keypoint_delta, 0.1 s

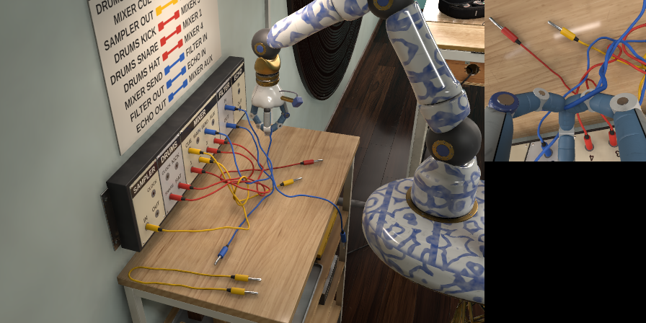R 35 747 1247, 0 100 0, -91 0 -41, 0, tips 0 -8 133, 6 5 133, -5 5 133. Base. Camera 896, -3 56 83, 100 5 0

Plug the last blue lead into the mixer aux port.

R481491495485499516495499503t500508495i491494493m509493492 B500500500
